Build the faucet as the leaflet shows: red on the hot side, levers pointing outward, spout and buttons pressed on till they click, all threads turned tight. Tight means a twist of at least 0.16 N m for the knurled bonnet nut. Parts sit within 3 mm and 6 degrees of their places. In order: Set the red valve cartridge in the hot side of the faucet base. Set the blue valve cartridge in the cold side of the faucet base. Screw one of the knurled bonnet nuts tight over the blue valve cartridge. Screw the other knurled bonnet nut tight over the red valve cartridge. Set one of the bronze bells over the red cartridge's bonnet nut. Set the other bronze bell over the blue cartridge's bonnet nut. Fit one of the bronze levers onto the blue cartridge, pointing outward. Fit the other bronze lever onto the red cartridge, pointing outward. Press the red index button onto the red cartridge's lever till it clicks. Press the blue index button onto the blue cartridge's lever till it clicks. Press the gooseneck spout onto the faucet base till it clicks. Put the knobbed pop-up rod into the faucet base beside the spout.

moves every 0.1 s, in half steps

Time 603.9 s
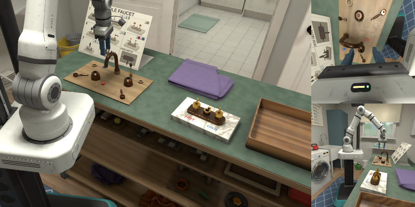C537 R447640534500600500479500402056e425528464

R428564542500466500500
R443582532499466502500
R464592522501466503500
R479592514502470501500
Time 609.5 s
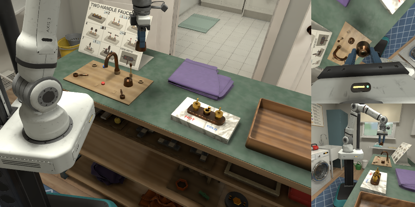C537 R489617509499600500521500402042e434523445

R592536450
R593536448
R592536450
R590536449
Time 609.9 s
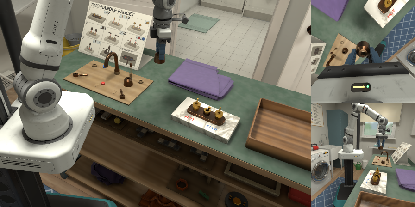C537 R511625497499600500521501402042e444526446

R590536449
R590536449
R592536450
R590538449
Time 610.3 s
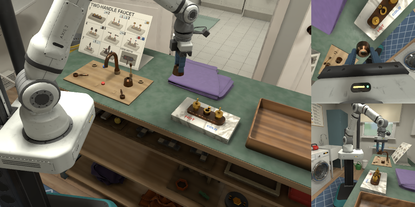C537 R531632486499600500521501402042e457531447

R587544451
R582550453
R571562462
R556570470
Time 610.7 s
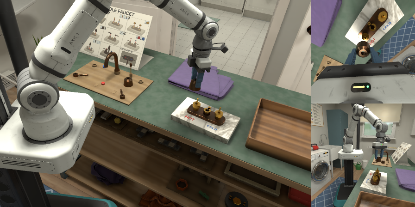C537 R548644476499600500521501402042e471540446

R533562481
R514546494500500500500
R503526499
hold
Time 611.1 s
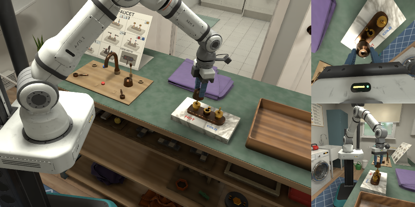C537 R551652475499600500521500402042e478546446

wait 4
R500502500
hold
hold
R501518503
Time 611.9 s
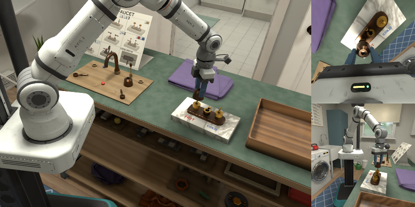C537 R551652475499600500521500402042e478546446

R501534504
R501542504499500497500
R499538502
R498534499500500500500
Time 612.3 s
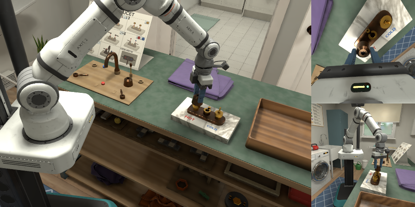C537 R551660475500600500521500402042e481549448

R500530500
R500526500
R498526499
R498526499
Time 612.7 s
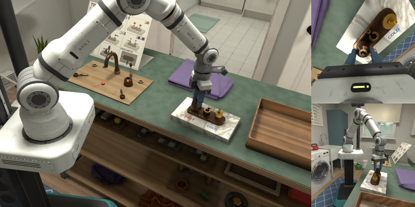C537 R551666475500600500521500402042e483552449

R500526500
R500518500
hold
hold
R500504500500500500510
